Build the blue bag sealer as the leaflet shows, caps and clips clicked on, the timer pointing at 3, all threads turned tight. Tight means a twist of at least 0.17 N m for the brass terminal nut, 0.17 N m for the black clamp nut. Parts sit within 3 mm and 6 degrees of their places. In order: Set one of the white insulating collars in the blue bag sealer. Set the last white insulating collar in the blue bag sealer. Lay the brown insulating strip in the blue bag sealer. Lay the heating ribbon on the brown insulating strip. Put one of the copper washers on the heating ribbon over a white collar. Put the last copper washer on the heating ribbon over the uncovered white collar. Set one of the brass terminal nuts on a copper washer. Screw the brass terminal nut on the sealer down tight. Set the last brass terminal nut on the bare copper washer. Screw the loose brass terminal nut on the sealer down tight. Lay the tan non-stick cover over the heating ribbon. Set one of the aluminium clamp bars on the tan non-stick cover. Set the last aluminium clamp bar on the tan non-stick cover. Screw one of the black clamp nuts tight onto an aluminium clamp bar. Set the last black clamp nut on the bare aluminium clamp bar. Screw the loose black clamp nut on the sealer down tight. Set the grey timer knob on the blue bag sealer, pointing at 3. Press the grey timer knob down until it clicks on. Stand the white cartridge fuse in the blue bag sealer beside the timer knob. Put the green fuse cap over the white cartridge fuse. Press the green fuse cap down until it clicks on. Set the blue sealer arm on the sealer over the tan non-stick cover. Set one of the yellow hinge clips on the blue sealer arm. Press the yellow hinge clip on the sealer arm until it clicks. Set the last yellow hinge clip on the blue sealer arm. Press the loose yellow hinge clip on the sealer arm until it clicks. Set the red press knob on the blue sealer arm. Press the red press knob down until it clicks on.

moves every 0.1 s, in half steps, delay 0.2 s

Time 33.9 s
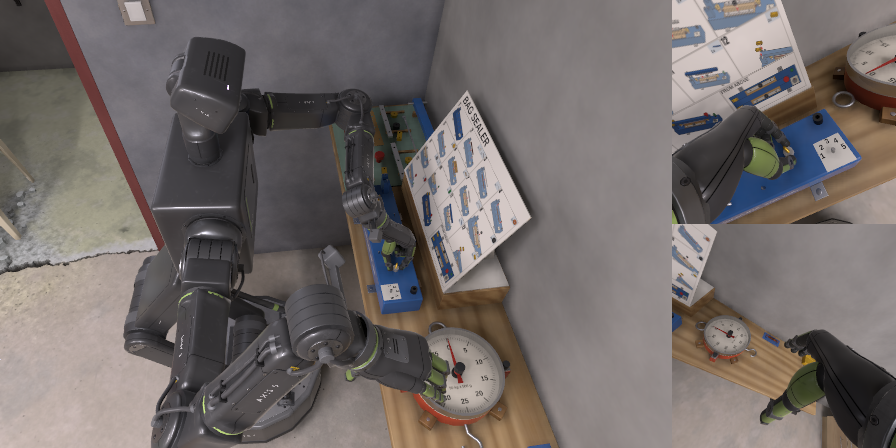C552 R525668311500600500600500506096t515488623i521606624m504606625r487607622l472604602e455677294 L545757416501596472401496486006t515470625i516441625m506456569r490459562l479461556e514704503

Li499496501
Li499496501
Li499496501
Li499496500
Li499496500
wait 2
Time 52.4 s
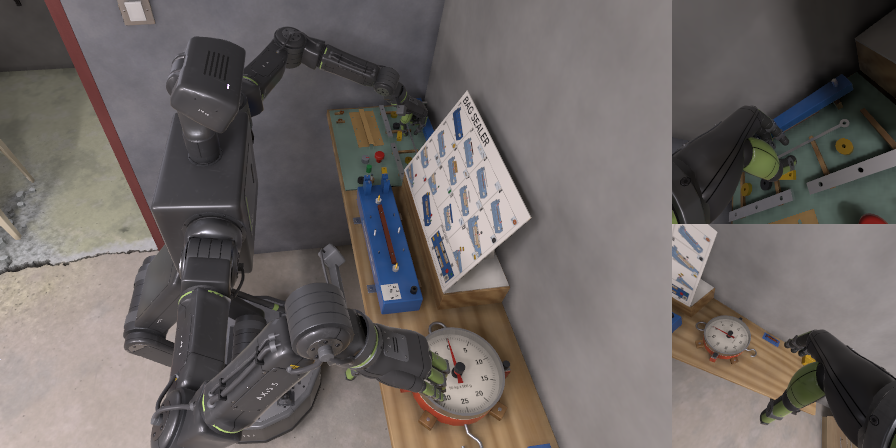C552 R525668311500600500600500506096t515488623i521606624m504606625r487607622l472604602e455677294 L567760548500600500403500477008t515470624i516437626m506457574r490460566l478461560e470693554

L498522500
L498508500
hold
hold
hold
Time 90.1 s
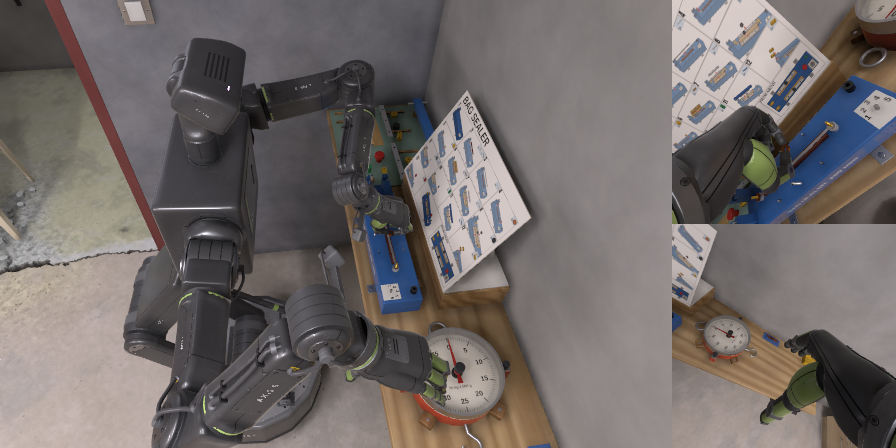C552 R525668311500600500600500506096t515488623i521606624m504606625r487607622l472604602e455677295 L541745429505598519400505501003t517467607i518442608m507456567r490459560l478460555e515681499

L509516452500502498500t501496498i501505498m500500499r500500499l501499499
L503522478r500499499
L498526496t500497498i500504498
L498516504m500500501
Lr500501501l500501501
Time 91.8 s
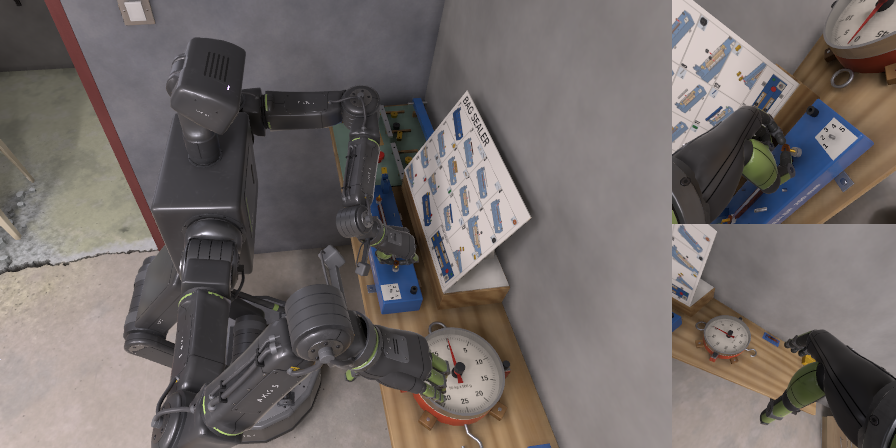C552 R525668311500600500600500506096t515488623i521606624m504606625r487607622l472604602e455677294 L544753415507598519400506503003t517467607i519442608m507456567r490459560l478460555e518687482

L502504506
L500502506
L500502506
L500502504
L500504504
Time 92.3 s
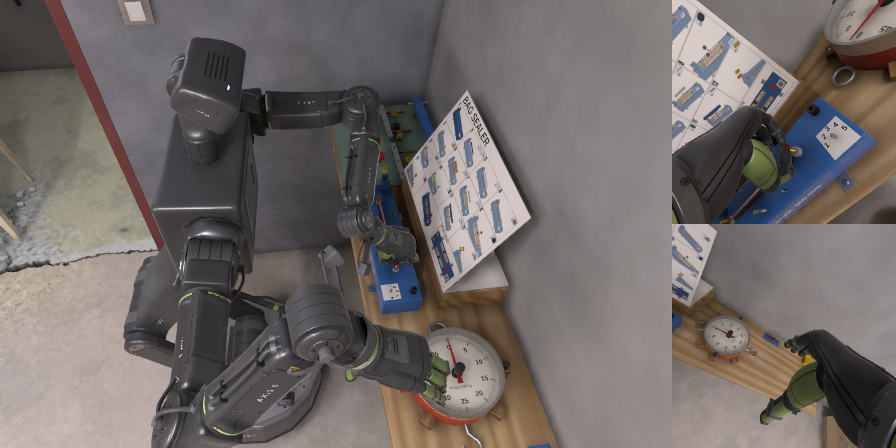C552 R525668311500600500600500506096t515488623i521606624m504606625r487607622l472604602e455677294 L545754416507598519400506503003t517467607i519442608m507456567r490459560l478460555e518687483

L498510502
L498514502
L498514500
L496512500
L496506502
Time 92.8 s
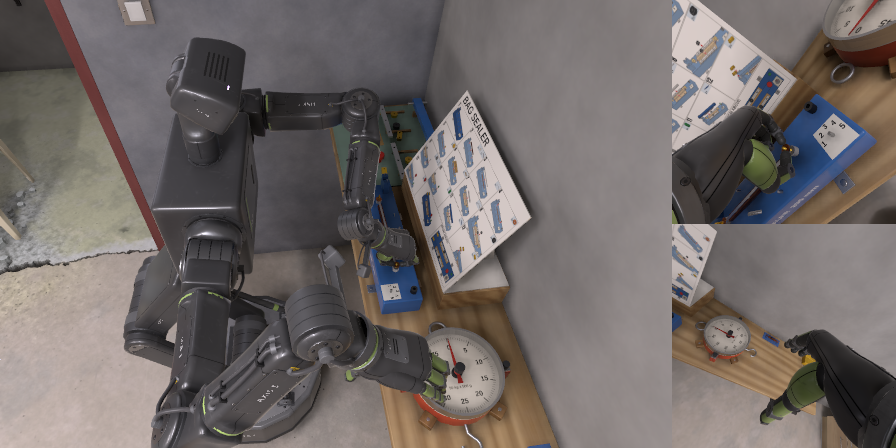C552 R525668311500600500600500506096t515488623i521606624m504606625r487607622l472604602e455677294 L545757416506598519400506503003t517467607i519442608m507456567r490459560l478460555e518689483

hold
hold
Lt500499500i500502499
Lt500501500i500501500
Lt500502500i500498500
Lt500504500i500495500
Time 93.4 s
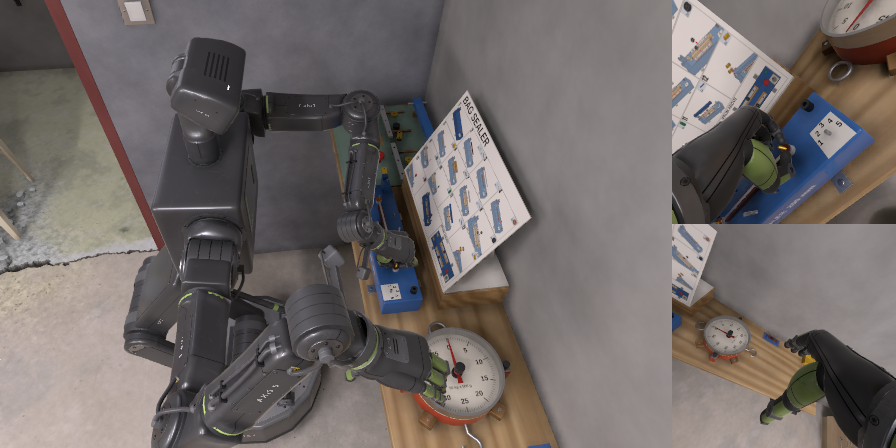C552 R525668311500600500600500506096t515488623i521606624m504606625r487607622l472604602e455677294 L545758416507598519400506503003t517468607i518442608m507456567r490459560l478460555e518690482

Lt500504500i499492500m500500502r500500501l500500501
Lm500500504r500501503l500500502
Li499497499m500500505r500501504l500500503
Lt500500499m500500504r500501504l500500502
Ll500500502
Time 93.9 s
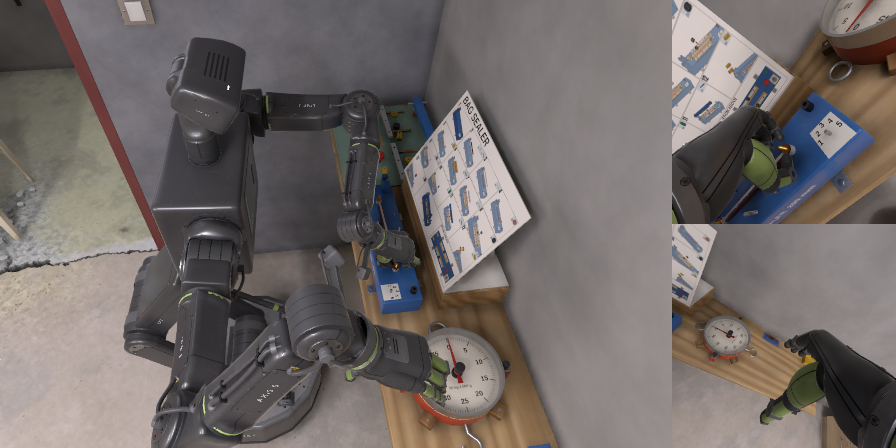C552 R525668311500600500600500506096t515488623i521606624m504606625r487607622l472604602e455677294 L545758416507598519400506503012t517472607i518434608m507456570r490460562l478460556e518690482

Lm500500502r500500502
hold
Ll501501501
Ll501501501
L498492502
L498480502
L498468506e498474502
L497458514
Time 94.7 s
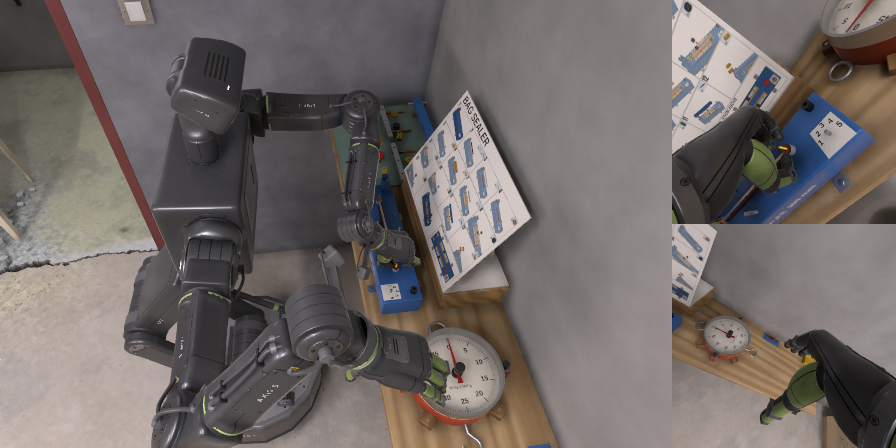C552 R525668311500600500600500506096t515488623i521606624m504606625r487607622l472604602e455677294 L545758416507598519400506503011t517472606i517434607m507456574r490460566l479461559e518690482

L492460534
L489472559
L488486567
L491496554
L492506532
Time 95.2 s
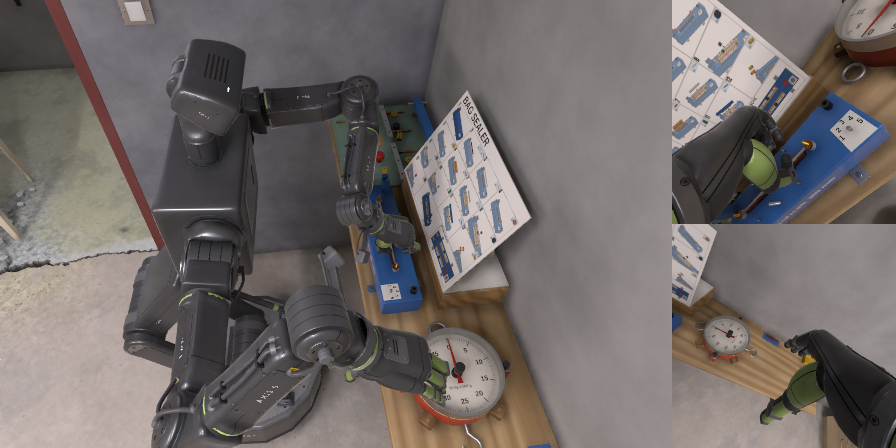C552 R525668311500600500600500506096t515488623i521606624m504606625r487607622l472604602e455677295 L543749423507598519400506503011t517472606i517434607m507456574r490460566l479461559e517684490

L495516514
L498516504
hold
hold
hold
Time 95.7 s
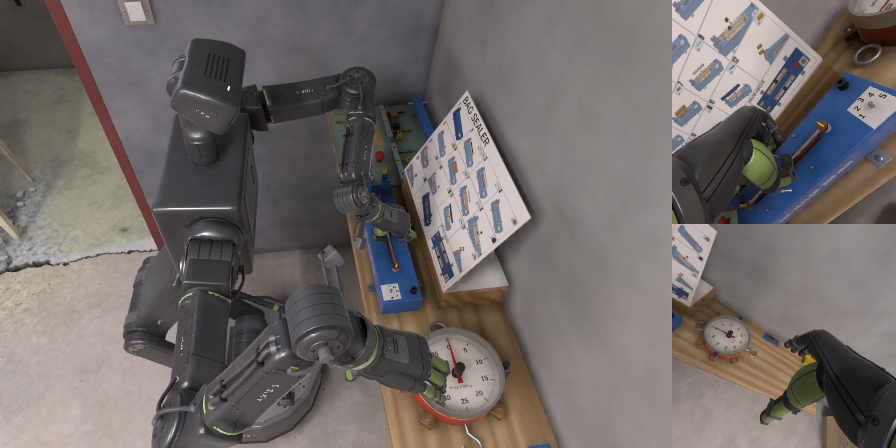C552 R525668311500600500600500506096t515488623i521606624m504606625r487607622l472604602e455677295 L542752431507598518400506503011t517472606i517434607m507456574r490460566l479461559e516685498

Lt500500501i500499502
Lt501506509i498491511
Lt501521517i497476517
Lt501531516i498468513
Lt498533508i500474506
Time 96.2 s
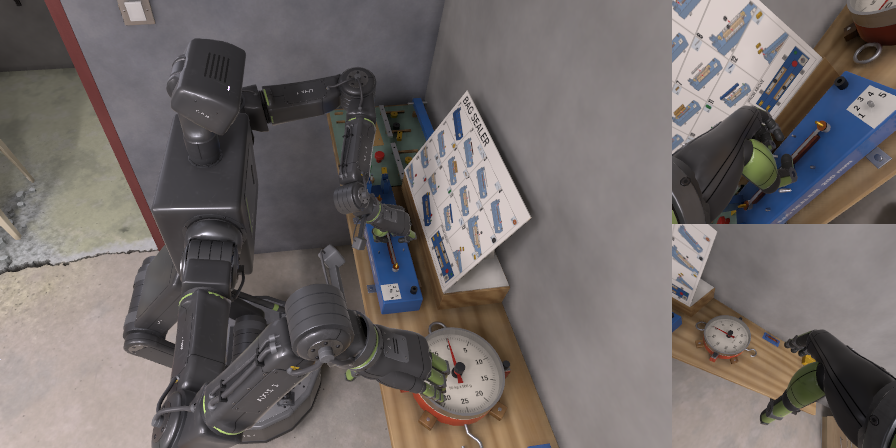C552 R525668311500600500600500506096t515488623i521606624m504606625r487607622l472604602e455677295 L542752431507598519400506503014t518473609i517432611m507456574r490460566l479461559e516685498

Lt498520501i501484499
Lt497510498
hold
hold
Li500499500
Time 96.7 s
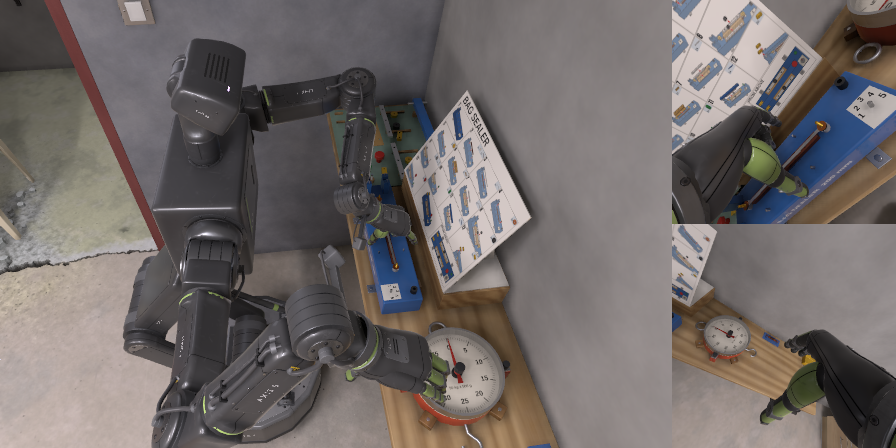C552 R525668311500600500600500506096t515488623i521606624m504606625r487607622l472604602e455677295 L542752431507598519400506503069t516510624i515396624m507456574r490460566l479461559e516685497

hold
hold
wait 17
L498486506500502500500t500483502i500517502
L499476514500504500500t500482502i500518502
L498476538500510500500t500484501i500515501e486474543
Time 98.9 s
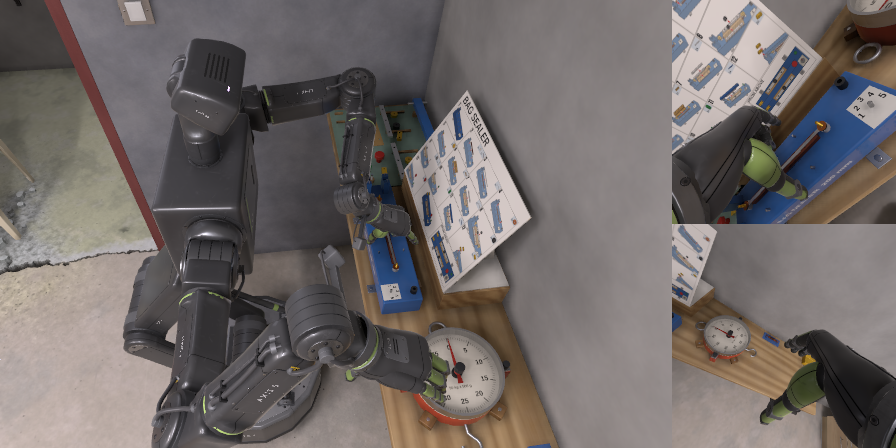C552 R525668311500600500600500506096t515488623i521606624m504606625r487607622l472604602e455677295 L542751431507598519400506504067t515509623i515398625m507456574r490460566l479461559e516684498

L494480566500516502500t500489500i500511500
L493482590500522502500t500488500i500511500
L492486604502528502500t500485500i500511500
L492486608502528500500i500511500e425492618
L492486606502528500500t500499500i500503500m500500499e412492613
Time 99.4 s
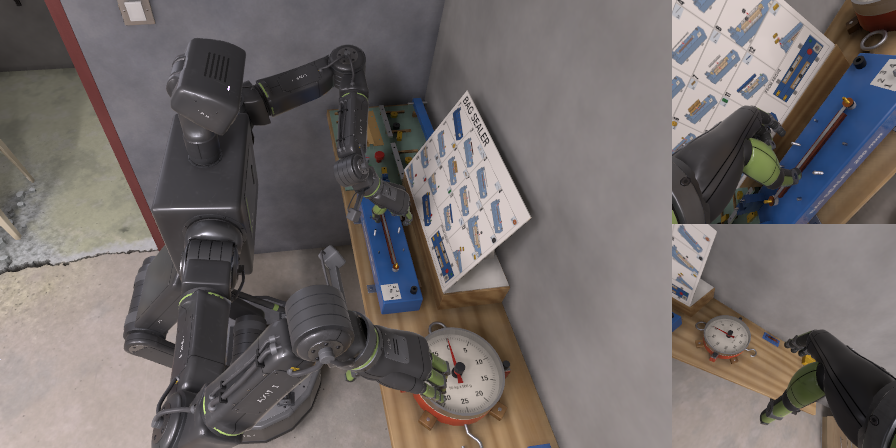C552 R525668311500600500600500506096t515488623i521606624m504606625r487607622l472604602e455677295 L542746447509598518402505518034t515487625i515420626m507456574r490460566l479461559e510680514

L490486604502528502500t500496499i500508499m500500497r500500497l500499498e400500605
L490488606502528502500t500501500i500502500m499500500r500499500l500500501e391508594
L494488606502528500500t500495499i500506499m499500500r500499499l500500499e385512584
L498492606502530500500t500499500i500499500m500500502r500500502l500500501e390516564
L506500606504530500500t500496499i500504499m500500501r499500500
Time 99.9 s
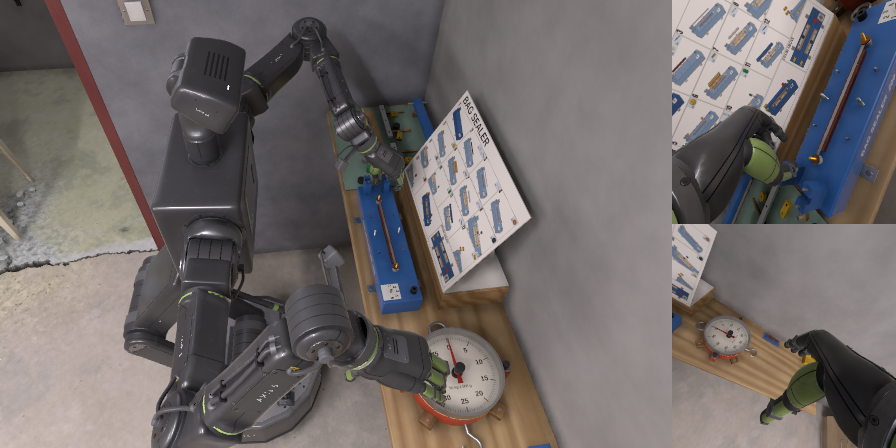C552 R525668311500600500600500506096t515488623i521606624m504606625r487607622l472604602e455677294 L540743475513598517410504543021t515479624i515429625m506456573r490460565l479461559e484680545

L514508605504532500500t500500501i500498500r500500501l500500501
L527522600504532500500
L537532594502532500500
L545542585504532500500
L552548577504532500500
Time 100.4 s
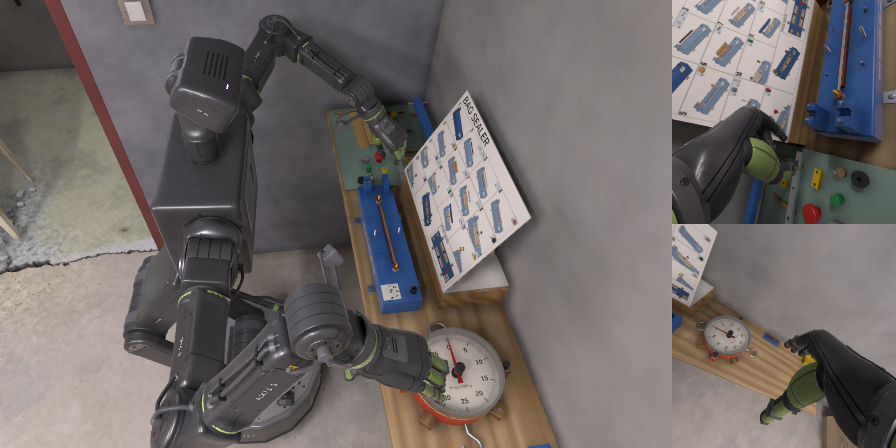C552 R525668311500600500600499506096t515488623i521606624m504606625r487607622l472604602e455677294 L547747506518597514428503569020t515478625i516429625m506456574r490460566l479461560e460686557

L554550571504530498500t500500499
L552550567502528498500
L543544554502524498500
L532536540502518498500
L517528523502510498500
